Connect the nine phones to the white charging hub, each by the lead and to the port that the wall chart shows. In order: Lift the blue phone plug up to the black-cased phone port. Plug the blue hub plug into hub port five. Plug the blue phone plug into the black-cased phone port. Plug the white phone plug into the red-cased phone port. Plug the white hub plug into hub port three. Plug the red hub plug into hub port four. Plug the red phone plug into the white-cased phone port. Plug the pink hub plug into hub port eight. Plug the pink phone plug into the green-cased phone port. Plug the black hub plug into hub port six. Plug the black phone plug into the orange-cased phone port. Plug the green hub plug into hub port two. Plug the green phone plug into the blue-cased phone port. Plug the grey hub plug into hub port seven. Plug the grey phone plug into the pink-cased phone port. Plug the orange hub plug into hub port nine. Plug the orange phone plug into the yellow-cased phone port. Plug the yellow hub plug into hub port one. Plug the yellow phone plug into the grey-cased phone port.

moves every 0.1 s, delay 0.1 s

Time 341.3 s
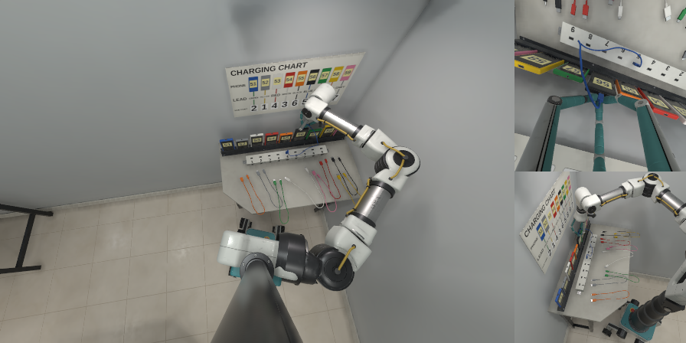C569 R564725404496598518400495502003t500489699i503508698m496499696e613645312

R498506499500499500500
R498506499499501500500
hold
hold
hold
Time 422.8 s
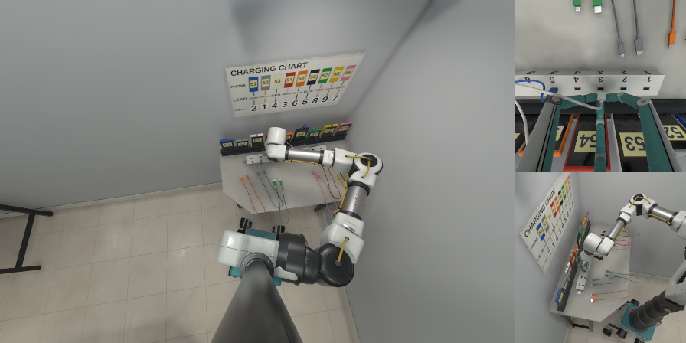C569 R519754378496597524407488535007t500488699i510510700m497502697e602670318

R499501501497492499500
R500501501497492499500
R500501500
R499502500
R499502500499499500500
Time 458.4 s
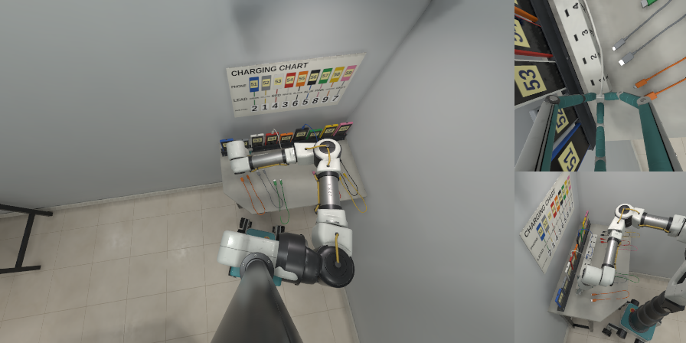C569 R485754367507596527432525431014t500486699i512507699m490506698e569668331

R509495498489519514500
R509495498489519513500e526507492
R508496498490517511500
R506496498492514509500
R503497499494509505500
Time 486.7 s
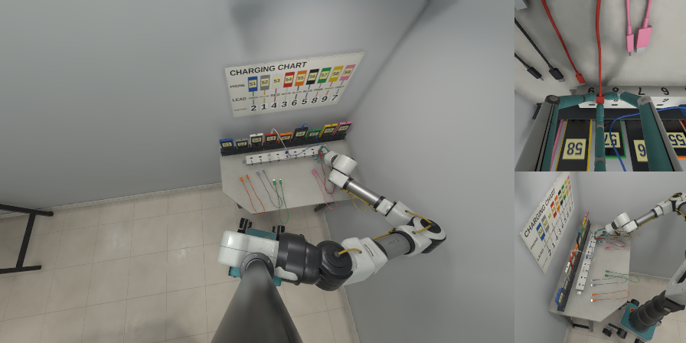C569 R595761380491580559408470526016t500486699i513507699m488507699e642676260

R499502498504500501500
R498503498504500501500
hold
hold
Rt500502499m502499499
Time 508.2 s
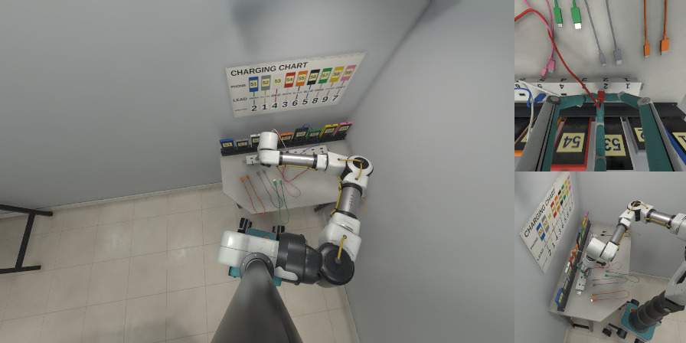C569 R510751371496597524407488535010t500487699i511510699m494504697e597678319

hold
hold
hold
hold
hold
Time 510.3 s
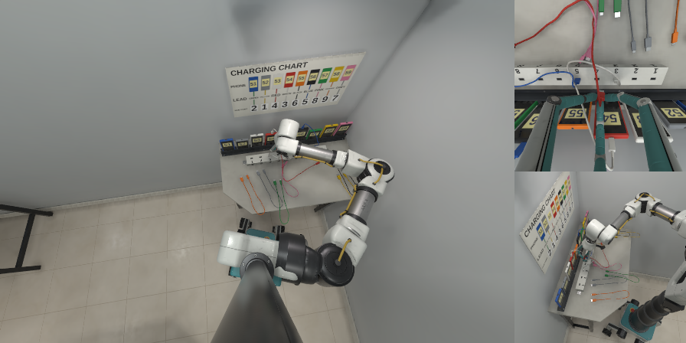C569 R531741380496597525407487535008t500488699i509510699m496502697e610670312

R505523501i489490495m505498498
R503521500
R501518499
R499515498
R499510499
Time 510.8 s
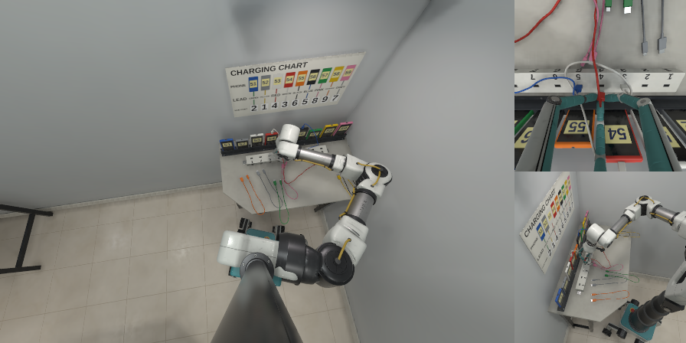C569 R533752380496597525407487535008t500488699i509510699m496503697e611676310

R499506499
hold
hold
hold
R498499499501496499500
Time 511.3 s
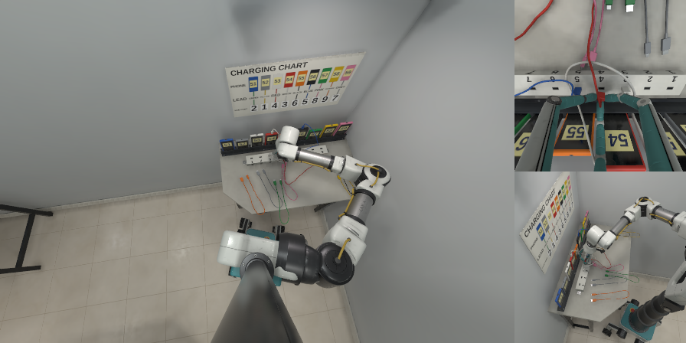C569 R533753380496597525407487535008t500488699i509510699m496503697e611677310

R498500498501491498500
R498500497500488497500
R499500497500489497500
R498501498500492498500
R498502499
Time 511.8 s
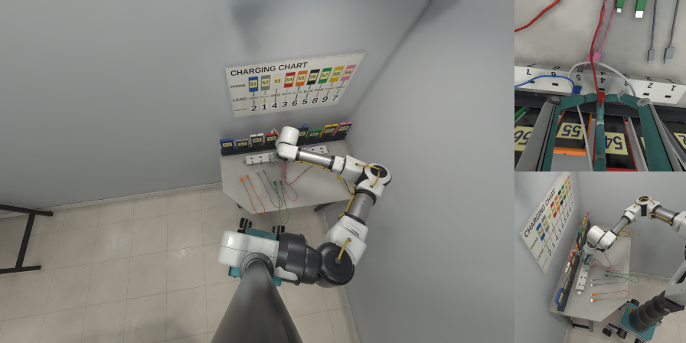C569 R533754380496597525403490523008t500488699i509510699m496503697e611676310

R499502500
R499502500
hold
hold
hold
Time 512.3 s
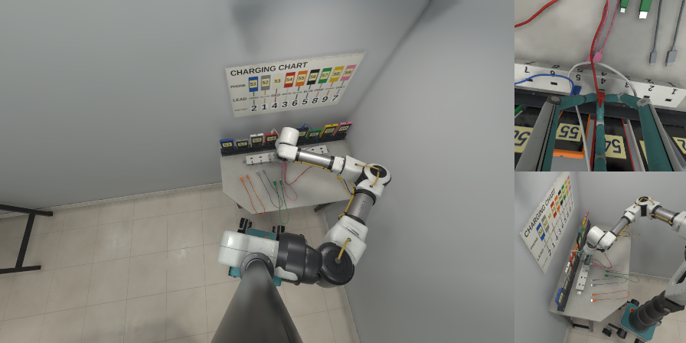C569 R533755380495597525403490520008t500488699i509510699m496503697e611677310

R498499500498501499500
R498499500496502497500
R498500501496501497500
hold
R498501500
hold
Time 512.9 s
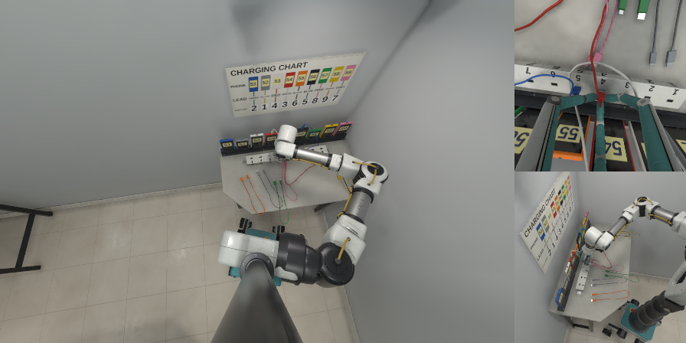C569 R533755380498598521403494522008t500488699i509510699m496503697e609676312

R498501500
R499501500
R499502500
R499502499
R499502499t500511497i488488495m507496498
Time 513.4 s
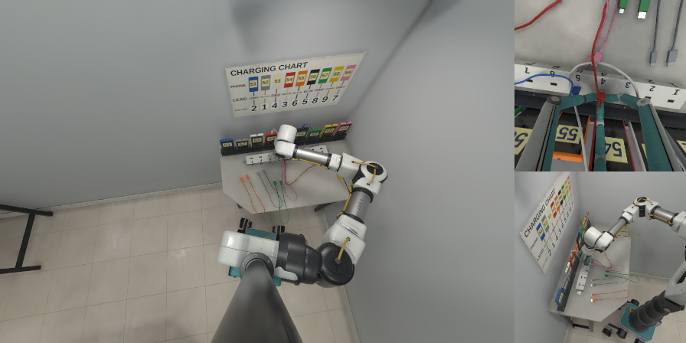C569 R533756380498598521403494522008t500488699i509510699m496503697e608676312

Rt500512496i487487494m508495496
Rt500514495i485486493m510494495
hold
hold
R499500499m509495496
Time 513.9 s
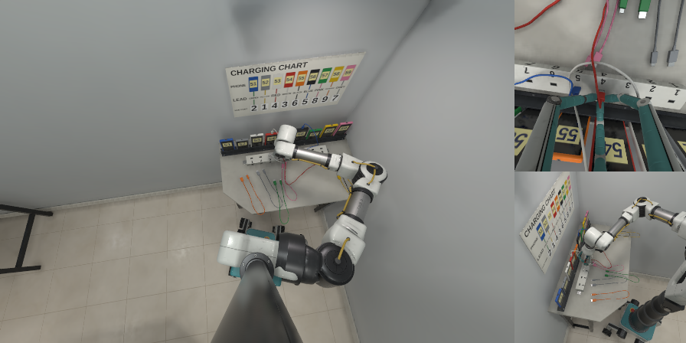C569 R533756381498598521403494522007t500488699i508510699m496502696e608676312

hold
R499499499
R499500498
R499500498500499500500
R499501498500497500500
R499502499500500500500e501498500
R499502499500503500500i486485493m510496496
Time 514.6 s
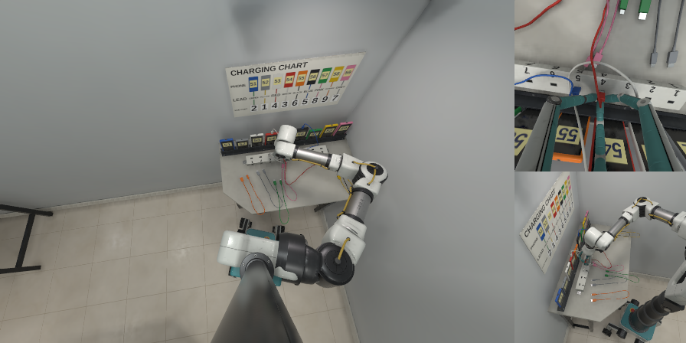C569 R533756380498598521402494521007t500488699i508510699m496502696e608676312

R498502499500502500500
R498502499500498500500
hold
R499502499
hold
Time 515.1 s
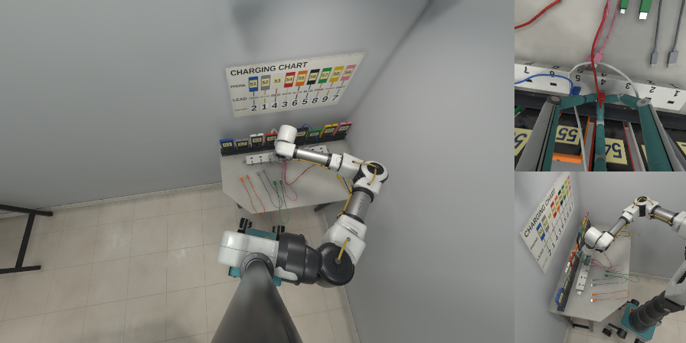C569 R532756381498598522402493520007t500489698i508510699m496502696e608675312

hold
Rt500517494i482481491m514493494
R499502499i481480490m515492493
R499503499500498500500
R499503499500497500500t500518494
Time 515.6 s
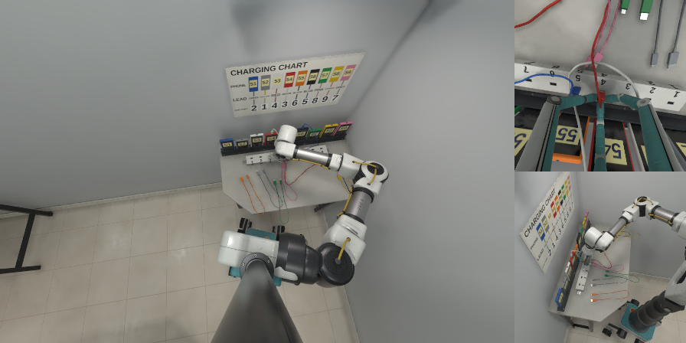C569 R533756380498598522402493520006t500489698i508510699m497502696e608675312

R499503499499499500500
R498504499499502500500
R498504499500501500500
R498504499500497500500
R499504499
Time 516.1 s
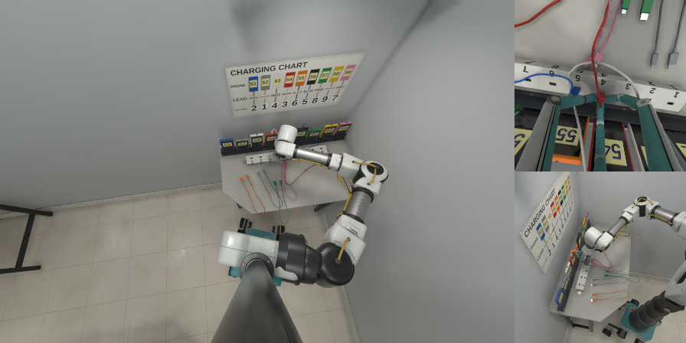C569 R533757381498598521402493519006t500489698i508510699m497502696e608676312

R499504499500498500500
hold
hold
hold
Rt500520492i479477488m518491491
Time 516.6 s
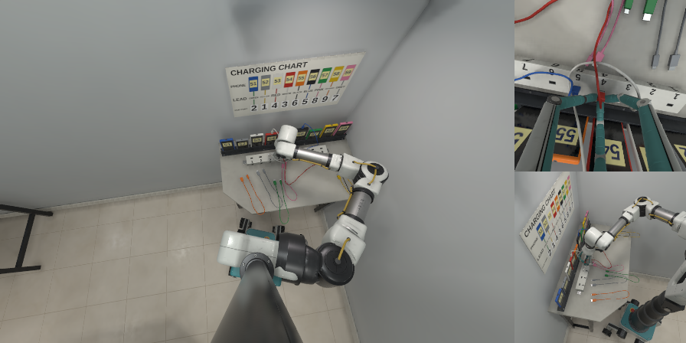C569 R532757381497598522402493516006t500489698i508510699m497502696e609676312

R499504498499501500500t500521492i478477488m519491491
R498505498499502500500i478477487
R498505498499503500500
R498506498500501500500
R498506498500498500500i476480488m518489491
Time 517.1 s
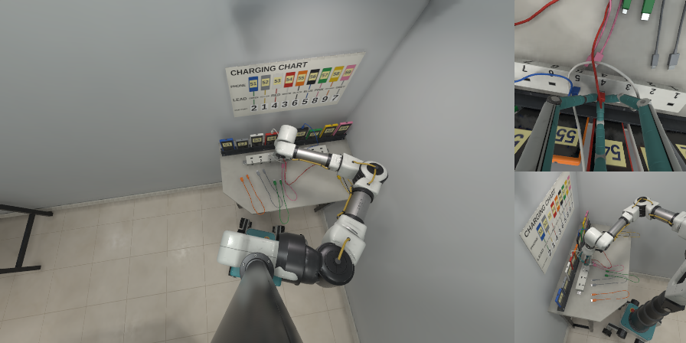C569 R532757381497598521402493519005t500489698i508510698m497502696e608676313

R498506498500499500500
R498506498499501500500
R497506498499501500500
R497506498499498500500
R497506498500498500500
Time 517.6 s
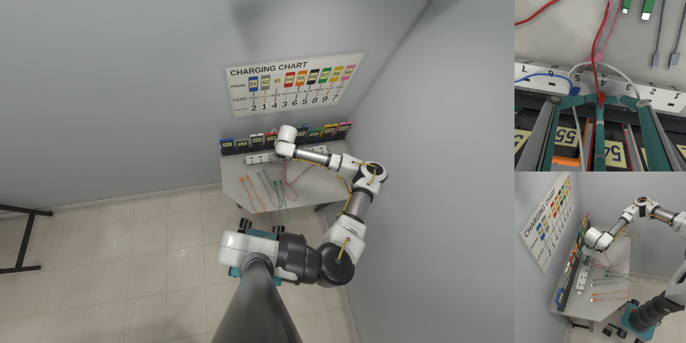C569 R532757381497598521402493518005t500489698i505511698m497501696e608676313

R497506497500500500500
hold
hold
R497506498
hold
hold
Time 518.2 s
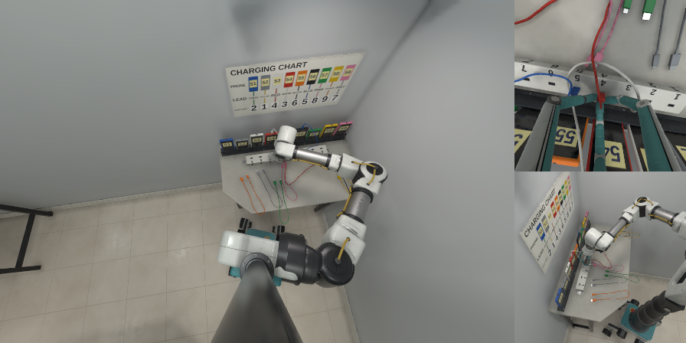C569 R532757381498598522402494518005t500489698i505511698m497501696e608676313

R497506497499498500500t500522492i478479488m519490491
R498506497499496500500
R498503497499495500500t500520492i483481489m516492492
R499503496500495500500t500495502i507495503m491506505
R499503496500498500500i505494503
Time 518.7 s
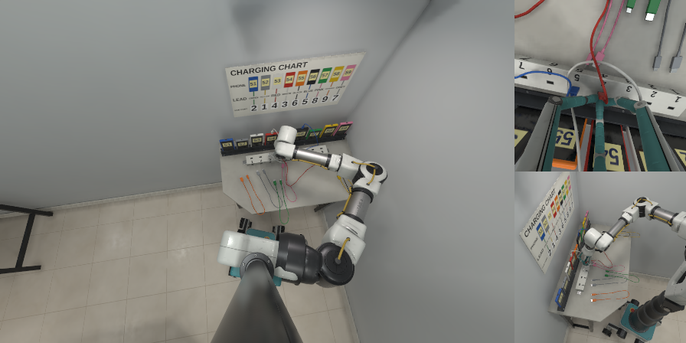C569 R532758380497598521401494513000t500492697i499509697m500498694e608676312

R499503495i504493502
R499502496499500500500t500501499i501493499m499502501
R500502497500498500500t500512496i492487494m514494495
R500502497500497500500t500520493i482482489m524488489
R500501497500498500500t500523491i478479486m526488487
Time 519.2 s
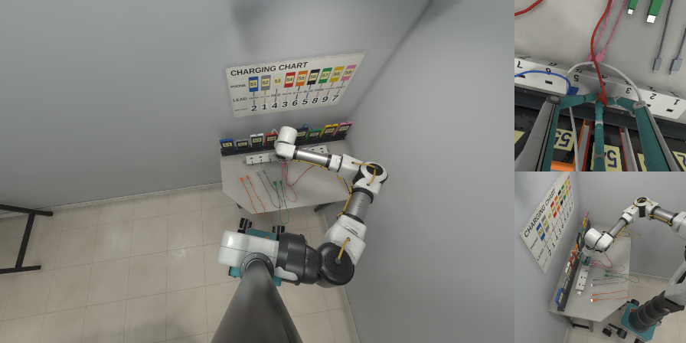C569 R532759380496598521401494511003t500488699i499509698m498498696e609677311

Ri481479487m521491489
Rt500521492i482480488
Rt500521492
Rt500496502i506494503m498505505
Rt500502500i501491500m501503502
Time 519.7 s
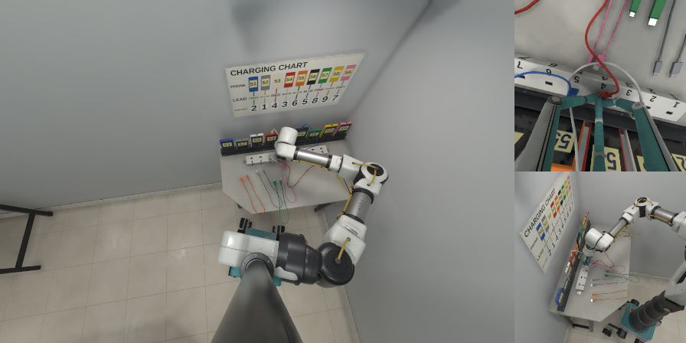C569 R532760379496598521401494510002t500490698i496508697m500497695e609677311

Rt500508497i495487496m506500498
Rt500505500i503494500m495506502
hold
hold
Rt500502499m497504502
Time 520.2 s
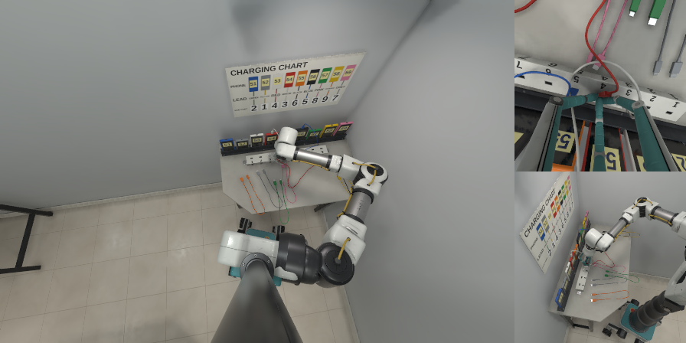C569 R532760380496598521401493510001t500489700i501508700m499498697e609677311

Rt500508497i494489496m505500499
Ri492489495m506499498
Rt500508497
hold
R499496499t500509497i491488495m506499498
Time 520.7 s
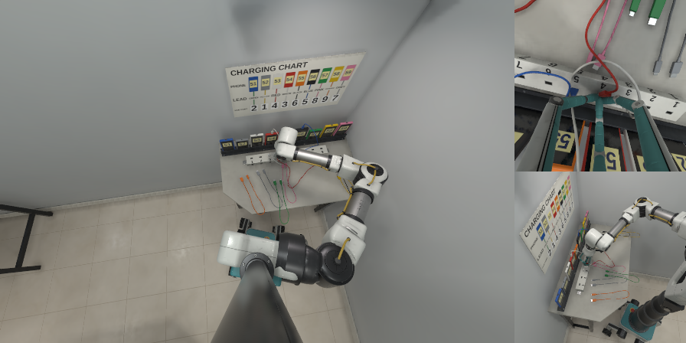C569 R532760380496598521401493510000t500490700i501507700m499498697e609677311

R499493500t500510496i490488494m508498497
R499490500t500511496i488487494m509497497
R498488500500501500500i489487494
R498485498500506501500t500505498i496492496m502501499
R498482496499511502500t500497500i508498499m491507502
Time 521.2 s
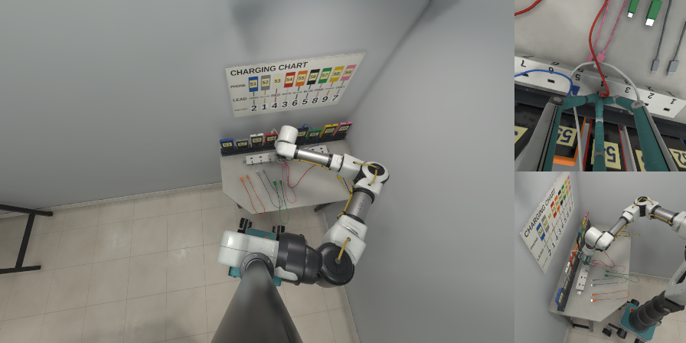C569 R532757380496598521401493511000t500490699i501507700m500498697e609676311

R498480494499514502500t500493500i513502500m486511503
R498481493499516502500i512502500m486510503
R497483493499515502500t500496500e502493500
R497486494499513502500
R498491496i501500500
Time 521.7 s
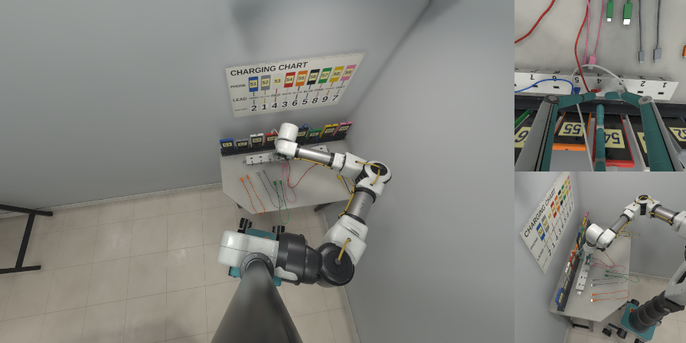C569 R532749377497598521406490531021t500483699i514509699m485508699e610674311

hold
R499498499
hold
hold
hold
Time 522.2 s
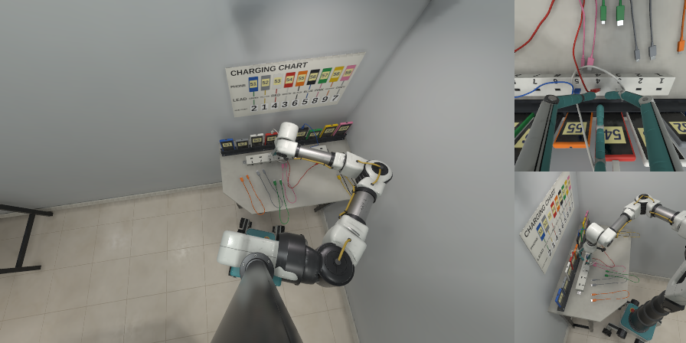C569 R532748377497598520407490536022t500483699i515509699m485509699e610673312

hold
hold
hold
hold
hold
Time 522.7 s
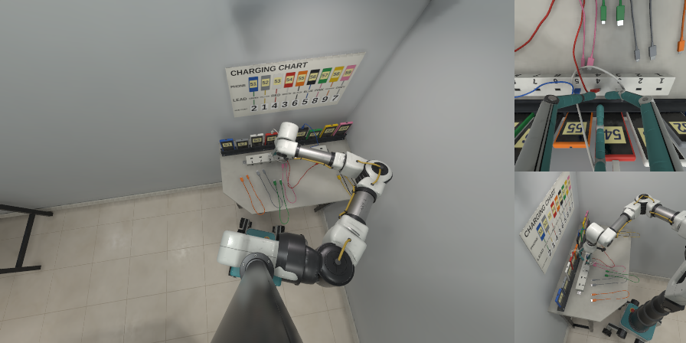C569 R532748377497598520407490536022t500483699i515509699m485509699e610673312

hold
hold
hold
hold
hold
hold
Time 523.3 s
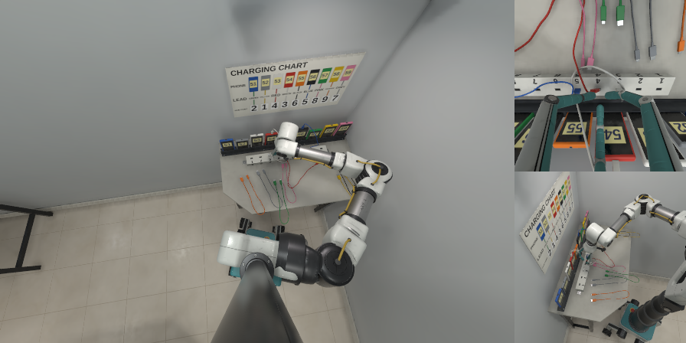C569 R532748377497598520407490536022t500483699i515509699m485509699e610673312

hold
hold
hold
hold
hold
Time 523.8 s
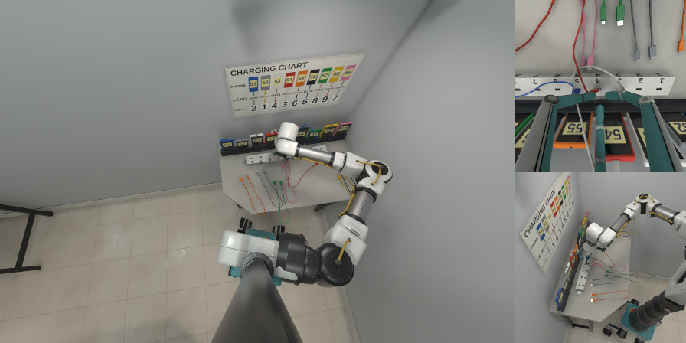C569 R531748377497598520407490536022t500483699i515509699m485509699e610673312

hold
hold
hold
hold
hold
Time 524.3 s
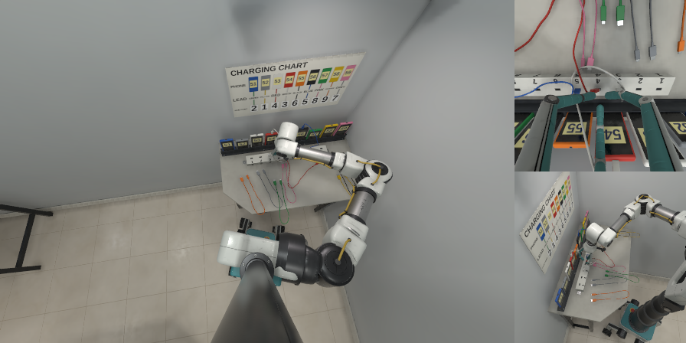C569 R531748377497598520407490536022t500483699i515509699m485509699e610673312

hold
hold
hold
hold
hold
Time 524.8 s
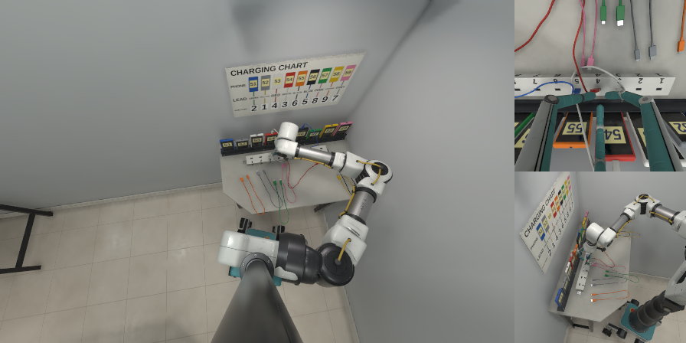C569 R531748377497598520407490536022t500483699i515509699m485509699e610673312

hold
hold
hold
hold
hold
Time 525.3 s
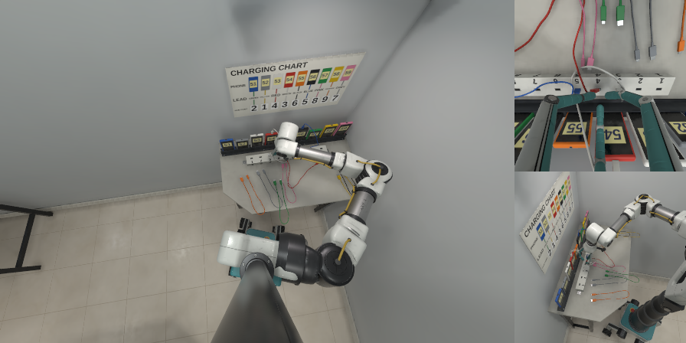C569 R532748377497598520407490536022t500483699i515509699m485509699e610673312

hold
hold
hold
R501497502
R503495505
R507492510
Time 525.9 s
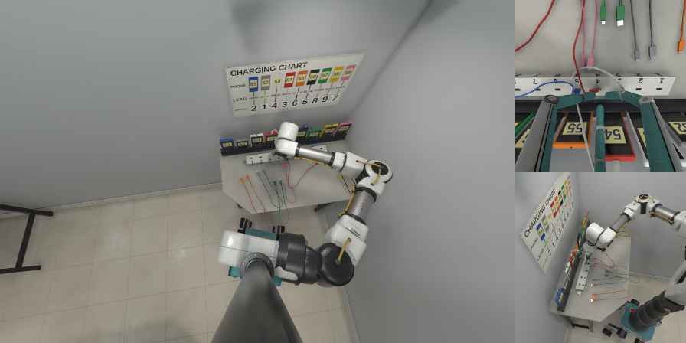C569 R532748377497598520407490536022t500483699i515509699m485509699e610673312

R508490512
R509490512
R507491510
hold
R501497502
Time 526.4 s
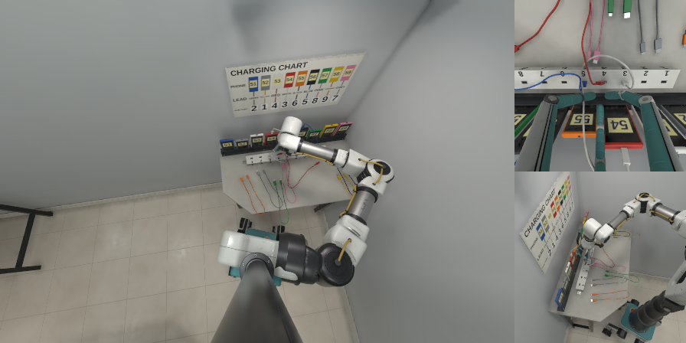C569 R535744382497598520407490535022t500483699i515509699m485509699e610670312

hold
hold
R500500497502496501500
R502502494504491503500
R505505491506485505500
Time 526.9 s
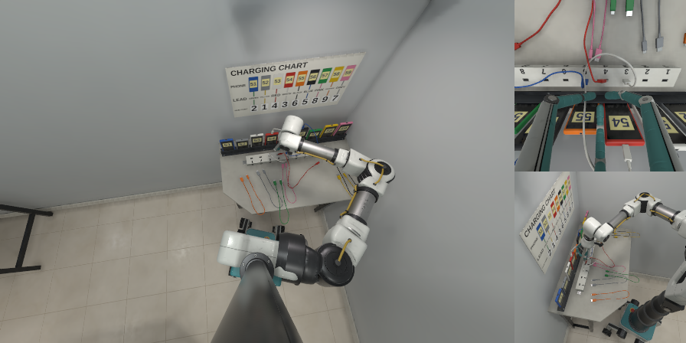C569 R536744382496598521406489533022t500483699i515509699m485509699e611670311

R506506489508481507500
R507507488509479507500
R506507488510479507500
R506507488510479506500
R505507488511479506500
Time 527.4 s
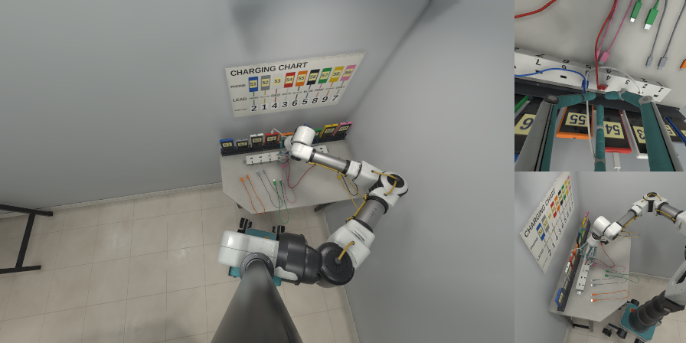C569 R537747379480593529403478504022t500483699i515509699m485509699e622674300

R506507488512479505500
R505507488513480505500
R504507490511483505500
R502508493509487504500
R499509498506492502500e506502489
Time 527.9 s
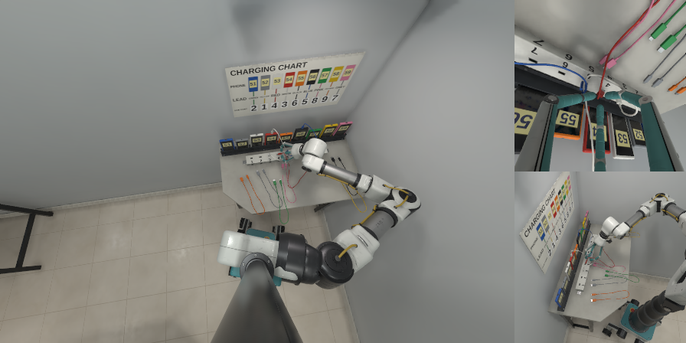C569 R539750375463586536408473472022t500483699i515509699m485509699e631677287

R495511502
R494511504
R493510504
R494509504499502501500
R494507503498504502500
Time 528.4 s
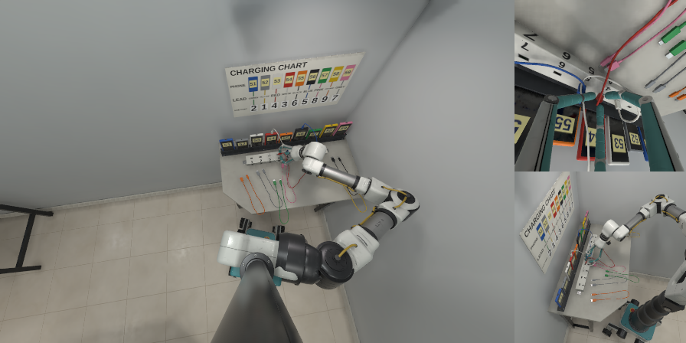C569 R537755376460584538410473466022t500483699i515509699m485509699e631679286

R496506502496509504500
R497504501494514506500
R498502501492517508500
R498501500492518508500
R498501500491518508500
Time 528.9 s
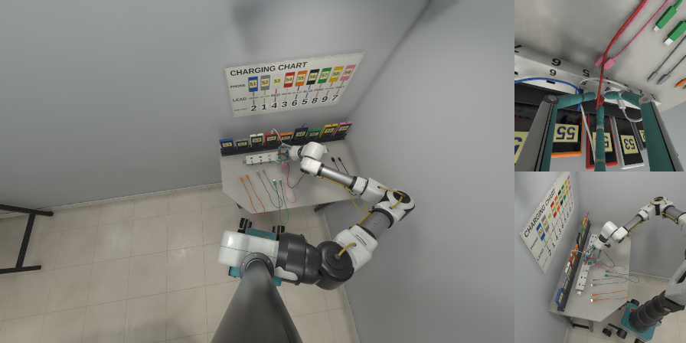C569 R536757377460584538408463484022t500483699i515509699m485509699e629682286

R497501500492518508500
R497500500492516507500
R498500500494513506500
hold
hold
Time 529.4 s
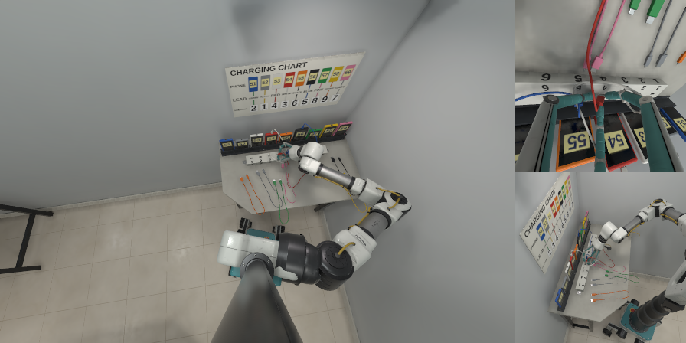C569 R536758377460584537412453510022t500483699i515509699m485509699e629685286

R499499499500501500500
hold
hold
hold
hold
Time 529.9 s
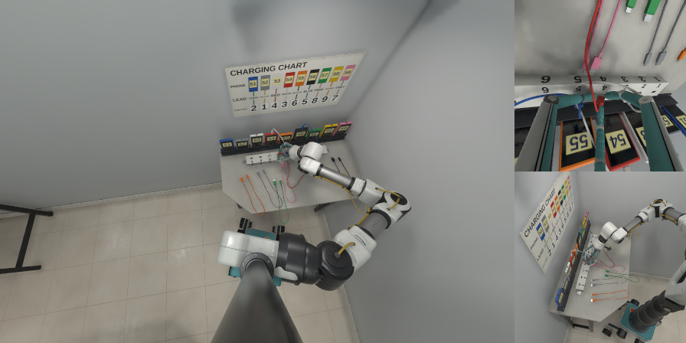C569 R536758377460584538413453512022t500483699i515509699m485509699e628686286

Rm501500500
Rt500504500i496498500m504498500
hold
Rt500504500i496498500m504497500
Rt500504500i496498500m504497500
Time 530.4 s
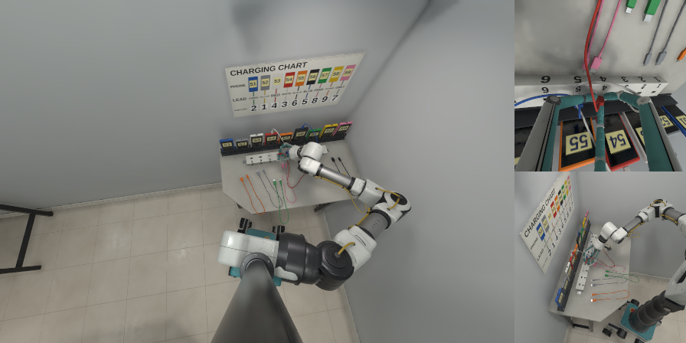C569 R536758377460584538413453512014t500487699i511507699m488507699e628686286

Rt500504500i496498500m504497500
Rt500499500i496498500m501500500
Rt500503499i496498499m505497498
Rt500508497i491495496m511494495
Rt500509497i491495496m512493495
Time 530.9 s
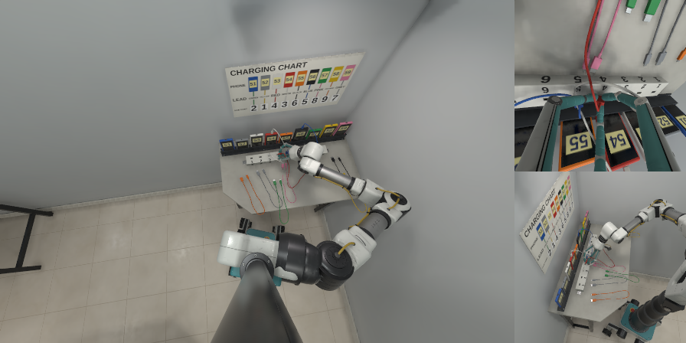C569 R536758377460584538413453512009t500489699i508505700m490506700e628686286

Rt500507498m510494496
hold
Rm510493496
Rt500506498m511493496
Ri492497497
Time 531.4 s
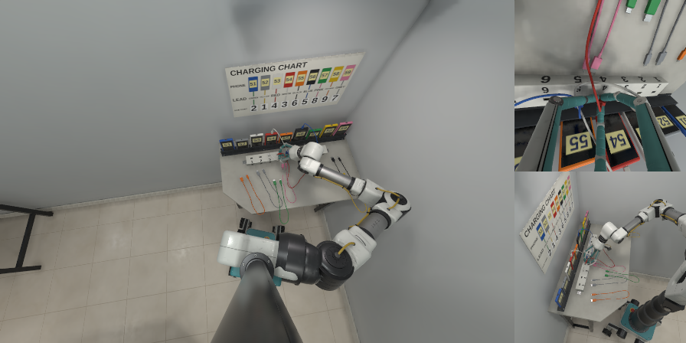C569 R536758377460584538413453512006t500491699i507503698m491506699e628686286

hold
Rt500507498
Ri491496497
Rm512492496
Rm512492495
Rt500507498i491497497m513491495
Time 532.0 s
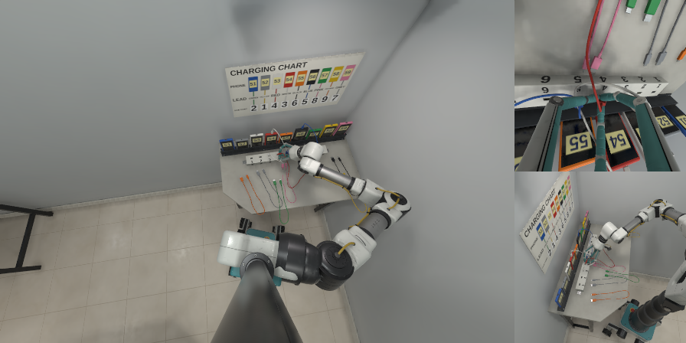C569 R536758377460584538413453512005t500492699i507502698m491507700e628686286

Rt500508497i490497496
Ri489496496m514491494
R498499500499500499500t500514495i483492493m520487491
R498498500498500497500t500516494i480490491m523485489
R496498501497501495500
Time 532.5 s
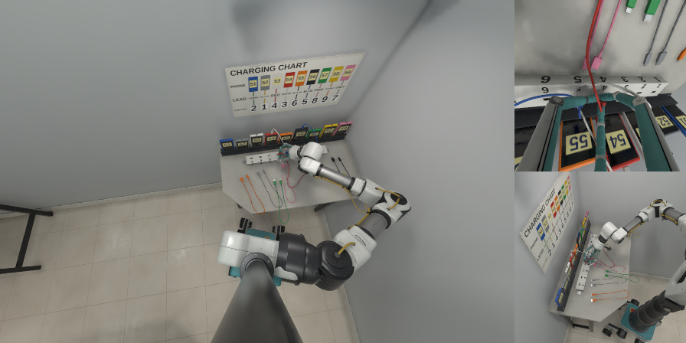C569 R536758377460584538412453512004t500492698i506501698m491507700e628686286

R496497501496501493500t500516494i479491491m523484489
R495497501494501491500
R494497502493501490500
R494497502493502489500
R493497502493502489500
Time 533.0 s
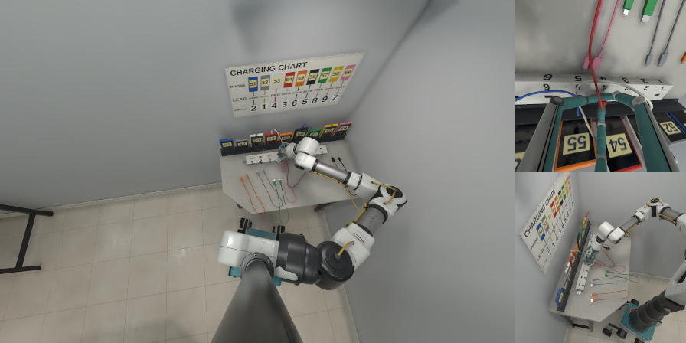C569 R535758378470590532408463516003t500493698i507500698m493507700e624684293

R494497502493502489500
R493497502493503489500
R493498502493503489500e479489525
R493499502493503490500
R494499502494502492500
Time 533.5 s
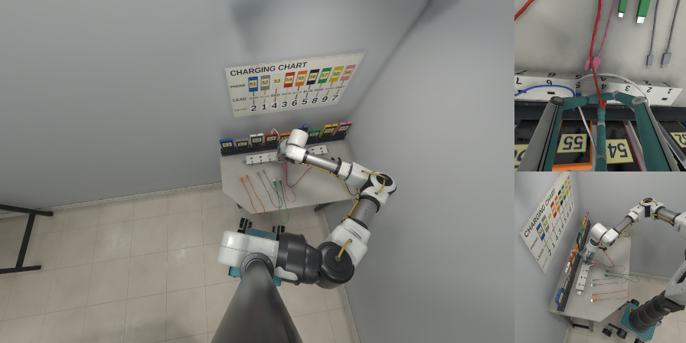C569 R534757378485596523405480523003t500493698i507500698m493507700e615680304

R495500501496502493500
hold
R497500499499501497500
R498501499499500499500
hold
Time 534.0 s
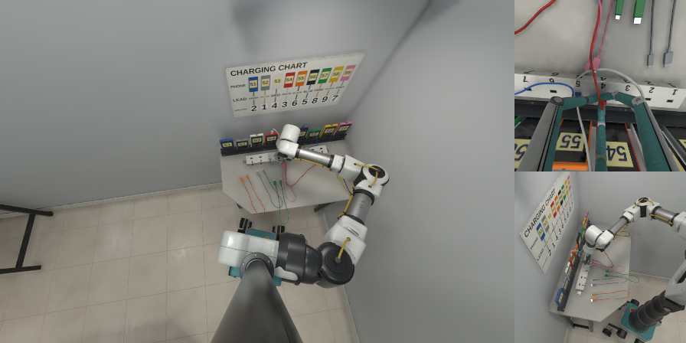C569 R534757379495598518404490526003t500493698i507499698m493507700e610678310

R499501499
hold
hold
R498501500498502500500
R498501501497504500500t500519492i475490488m526482486
